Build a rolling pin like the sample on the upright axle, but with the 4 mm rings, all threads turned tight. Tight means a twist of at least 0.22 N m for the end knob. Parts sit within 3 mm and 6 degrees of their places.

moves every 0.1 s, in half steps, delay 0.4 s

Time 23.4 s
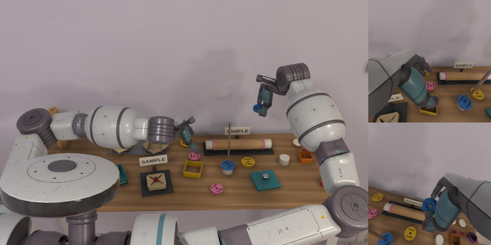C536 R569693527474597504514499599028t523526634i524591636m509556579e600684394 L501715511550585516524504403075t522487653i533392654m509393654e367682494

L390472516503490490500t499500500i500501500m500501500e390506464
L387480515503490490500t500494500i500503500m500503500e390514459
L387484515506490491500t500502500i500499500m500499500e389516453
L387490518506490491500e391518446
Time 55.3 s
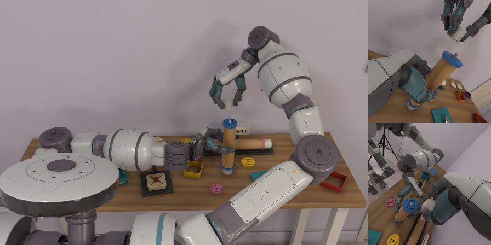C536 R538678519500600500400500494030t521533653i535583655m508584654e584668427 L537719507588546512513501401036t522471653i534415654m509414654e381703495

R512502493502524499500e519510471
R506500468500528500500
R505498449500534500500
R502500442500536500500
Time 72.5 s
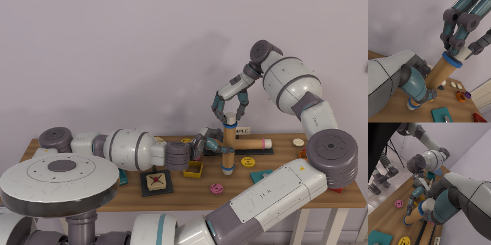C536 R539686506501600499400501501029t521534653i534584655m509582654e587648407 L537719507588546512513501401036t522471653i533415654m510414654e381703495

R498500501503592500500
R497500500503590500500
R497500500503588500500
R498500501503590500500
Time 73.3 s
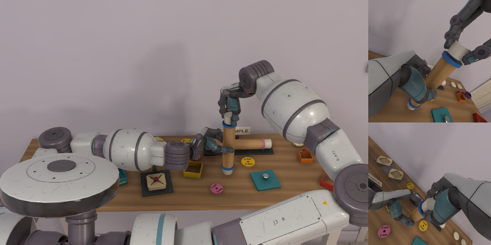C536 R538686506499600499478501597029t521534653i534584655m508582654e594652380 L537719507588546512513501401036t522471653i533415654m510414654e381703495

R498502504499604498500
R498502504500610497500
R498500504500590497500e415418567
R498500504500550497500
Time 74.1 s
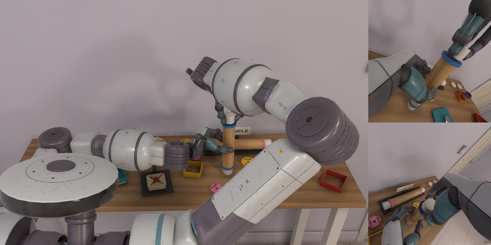C536 R537686506500600501588500548029t521534653i534584655m508582653e568613389 L536719507588545512513501401036t523471653i533415654m510414654e381703495

hold
hold
hold
R503502500t503520494i498489497m500491497
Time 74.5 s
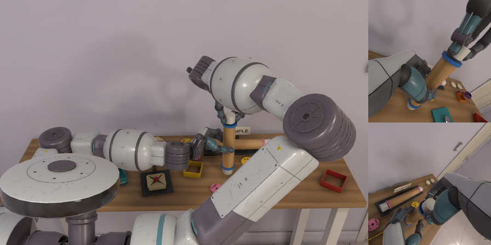C536 R538686506500600500589500546029t521534653i534584655m508582653e567612392 L537719507588546512513501401036t523471653i533415654m510414654e381703495

Rt500502500i500499500m500499500
R503502500t500499500i500501500m500501500
R503502500500496500500
R503502500500484500500t500500499i500501500m500501500
R503500500500466500500i500501500
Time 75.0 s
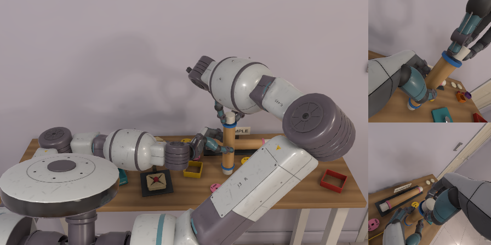C536 R538686506500600500589500546029t521534653i534584655m508582654e567612392 L537719507588546512513501401036t523471653i533415654m510414654e381703495

R503500498500436500500t500497500i500504500m500504500
R503502498500410500500t501493500i500506500m501508500
R504502499501398502500t501492501m501509500
R506502501501400502500t501496501i500502500m501504501
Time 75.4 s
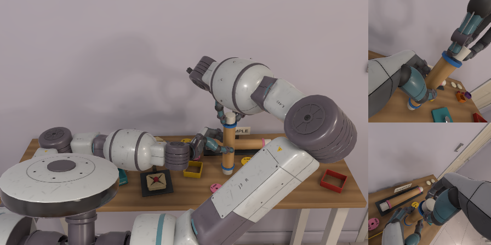C536 R538686506500600500587500550034t520531653i534586655m508584654e568614391 L537719507588546512513501401036t523471653i533415654m510414654e381703495

R504500502501404502500m500499500
R501502502500408500500t500502500m500498500
R501500502501410502500
R503502500500412503500
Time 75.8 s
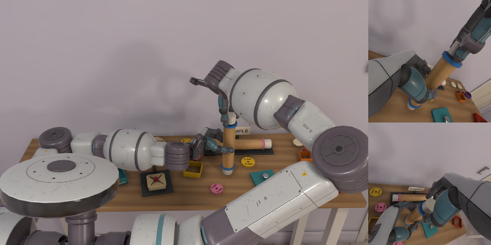C536 R538686505501600499549500587046t521525653i534591655m509592654e583630382 L537719507588546512513501401036t522471653i533415654m510414654e382703495

R504502502500412503500 Lt499463488i499519495
R504502502498410501500
R502500503500408500500
R500500503498406501500
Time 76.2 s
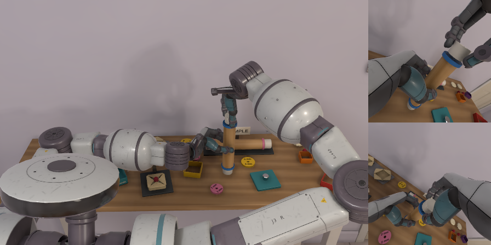C536 R538686506501600500487500599046t521525653i534591655m509591654e593650379 L537719507588546512513501401036t522471653i533415654m510414654e381703495

R500502503498402501500
R501502504498396501500
R501502504497392500500
R498502504497390500500
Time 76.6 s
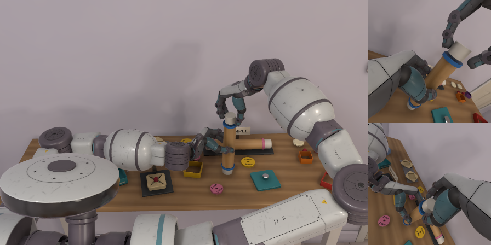C536 R539686505501600501432500573046t521525653i534591655m509591654e595656385 L537719507588546512513501401036t522471653i534415654m510414654e382703495

R498502504497388500500
R498502504497388500500
R498502504498388497500
R498502504498402497500
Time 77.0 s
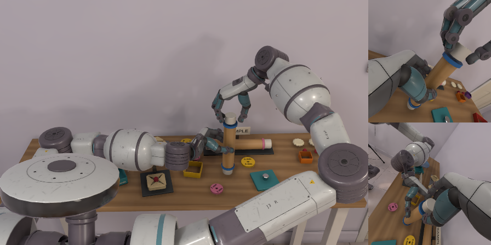C536 R540686506500600501401500512046t521525653i534591655m509591654e590651400 L537719507588546512513501401036t522471653i535415654m510414654e382703495

R497500502498438497500
hold
hold
hold
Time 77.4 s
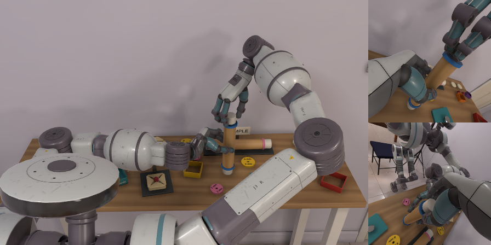C536 R539686506499600502420500440046t521525653i534591655m509591654e581646419 L537719507588546512513501401036t522471653i535415654m510414654e382703495

hold
Ri499499500
Rt500504500i499495500m500496500
Rt500505500i500494500m500495500
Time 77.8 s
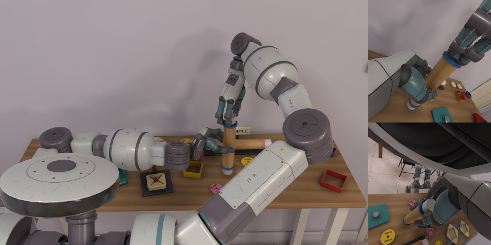C536 R539686506499600501439500421046t521525653i534591655m509591654e577645425 L537719507588546512513501401036t522471653i535415654m510414654e382703495

Rt500505500i500494500 Lt500463488m498519493
Rt500505500i500494500m500495500
Rt500504500i500494500m500495500
Rt500499500i500499500m500495500
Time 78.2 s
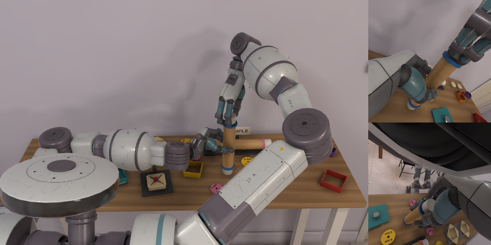C536 R539686506500600501439500421044t521526653i533590655m509590654e577645425 L537719507588546512513501401036t522471653i535415654m510414654e381703495

Rt501510498i499495499m500497499
Rt502525493i498488496m500491496
Rt503534489i498483495m499487494
Rt503527492i498486496m500489496
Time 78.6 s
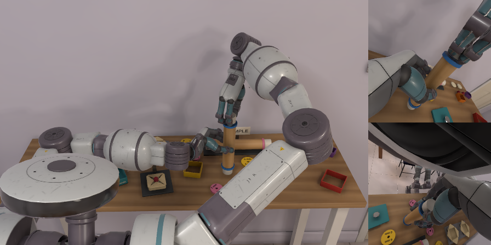C536 R539686506500600500439500421033t521530654i534583655m509584655e577645425 L537719507588546512513501401036t522471653i534415654m509414654e381703495

R501500502500532500500
R501500502500574500500m500489496
R503500498498606501500t503529491i498485495m499488495
R505500496500616503500t504533489i498483495m499486495
R503500498501618502500t504536487i498481494m499484494
R502500499502616503500t504537487
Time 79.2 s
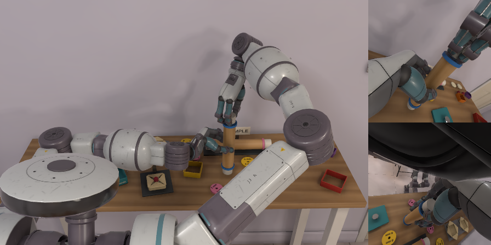C536 R539686506500600500429501430030t521532653i534582655m509583654e577645424 L537719507588546512513501401036t522471653i534415654m509414654e381703495

R500500500502612503500
R500500500502608503500
R500500500501602502500
R500500500504596502500
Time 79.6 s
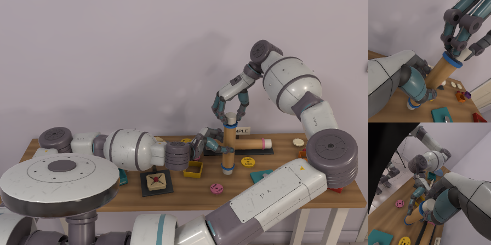C536 R539686506502600499400502500029t521533653i535582655m508583654e587648407 L537719507588546512513501401036t522471653i534415654m509414654e381703495

R500500500503590500500
R500500500503590500500
R498500501501590502500
R498500501503590500500e485458476
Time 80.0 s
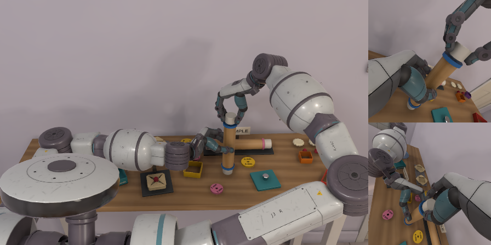C536 R539686506501600499425501566029t521533653i535582655m508583654e594654389 L537719507588546512513501401036t522471653i534415654m509414654e381703495

R498500501502590499500
R498500501502592499500
R500500503500596500500
R498500504500598500500
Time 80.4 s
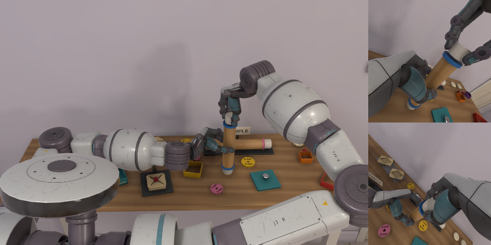C536 R539686506499600499477501597029t521533653i535582655m508583654e594652380 L537719507588546512513501401036t522471653i534415654m509414654e381703495

R498502504499604498500
R500502503499610498500e394376565 Lt501463488i497519494
R500502503500594497500e415414570
R500502503500554497500
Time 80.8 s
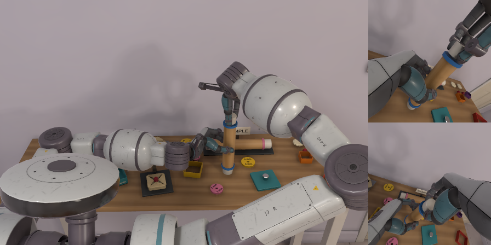C536 R539686506499600500539501592029t521533653i535582655m508583654e587636379 L537719507588546512513501401036t522471653i534415654m509414654e381703495

hold
Rt505536486m500483493
Rt505531490i496484495m500486495
Rt504525493i497486496m500489496
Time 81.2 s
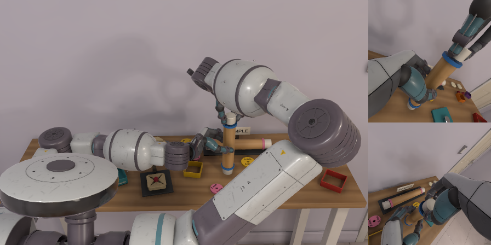C536 R538686506500600501587500549029t521533653i535582655m508583654e569614389 L537719507588546512513501401036t522471653i534415654m509414654e382703495

Rt504527491m500488495
Ri497485495
hold
Rt502517496i498491498m500492498
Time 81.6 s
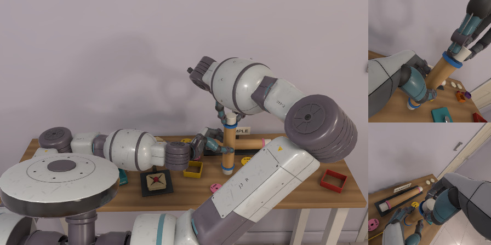C536 R538686506500600501589500546029t522533653i534582655m509583654e567613391 L537719507588546512513501401036t522471653i534415654m509414654e381703495

Rt500503500i500498500m500499500
Rt500499500i501500500m500501500
Ri501500500
R503502500500494500500i500501500m500501500
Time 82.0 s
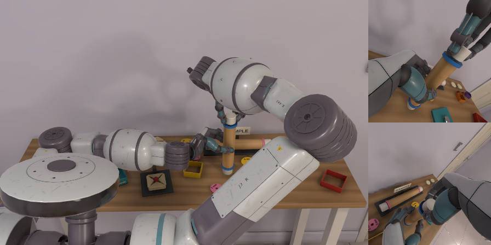C536 R538686506500600500589500546030t522533653i533583655m509583654e567613391 L537719507588546512513501401036t522471653i534415654m509414654e381703495

R502502499500480500500t500500499m500501500
R502502499500458500500t500497500i499504500m500504500
R503500498500426500500t499493500i499508499m500508500
R504500499500404500500
R504500499500398500500t499497500i500503500m500503500
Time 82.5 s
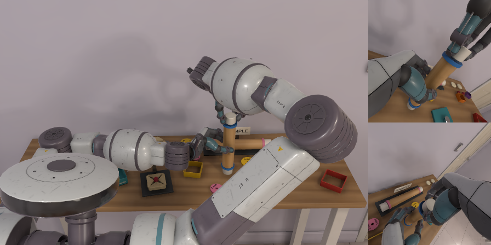C536 R538686506500600500587500549034t523531653i535584655m509585654e568613391 L537719507588546512513501401036t522471653i534415654m509414654e381703495

R504502502501402502500m500499500
R502502503501406502500
R503502500501408502500i500499500
R503500500501410502500
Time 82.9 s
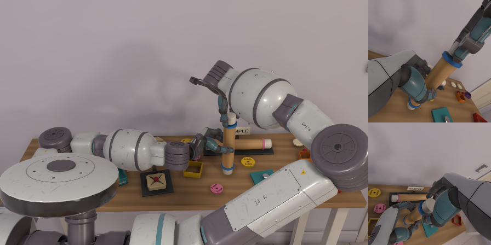C536 R538686505501600500552500586047t522525653i534592654m509593654e580626383 L537719507588546512513501401036t522471653i534415654m509414654e381703495

R503500500500412503500
R502500503498412501500
R502500503498410501500
R502502503498408501500
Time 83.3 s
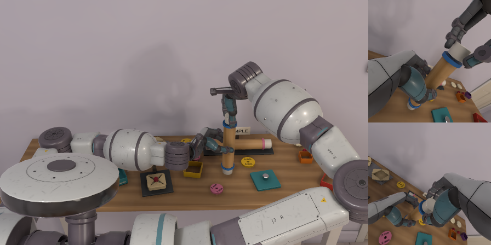C536 R539686505501600500490500599046t521525653i534591655m509591654e593648378 L537719507588546512513501401036t522471653i534415654m509414654e381703495

R502502503498404501500
R502502503498400501500
R501500504498394501500
R499500506498390501500
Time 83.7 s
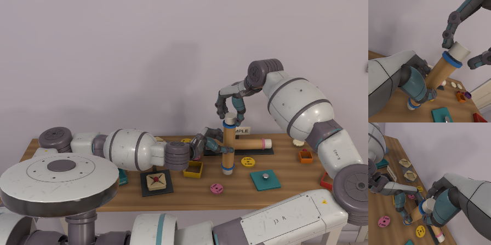C536 R539686505501600500434500576046t521525653i534591655m509591654e595655383 L537719507588546512513501401036t522471653i534415654m509414654e381703495

R498500504497388500500
R498502504497388500500
R498502504499390498500
R498502504498390497500
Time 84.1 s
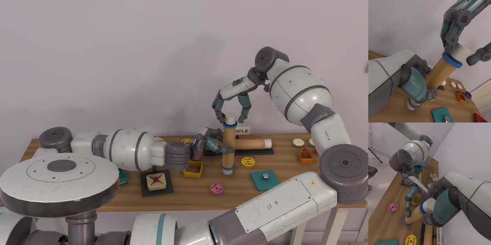C536 R540686505500600501401500516046t521525653i534591655m509591654e592652396 L537719507588546512513501401036t522471653i534415654m509414654e381703495

R498502504498412497500
R497500502496450498500
hold
hold
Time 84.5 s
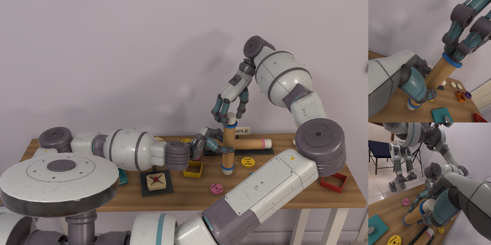C536 R539686506499600502417500443046t521525653i534591655m509591654e582647416 L537719507588546512513501401036t522471653i534415654m509414654e381703495

hold
hold
Rt500501500i500498500m500499500
R501502502t500504500i500494500m500496500
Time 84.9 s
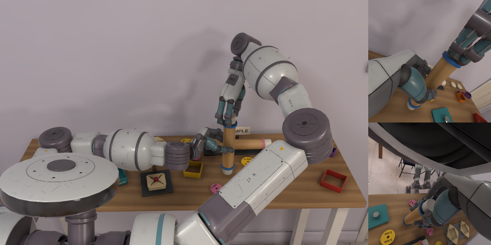C536 R539686506499600500439500421046t521525653i534591655m509591654e577645425 L537719507588546512513501401036t522471653i534415654m509414654e382703495

Rm500496500
Rt500504500i500494500m500496500
Rt500503500i500494500m500496500
Rt500503500i500494500m500496500
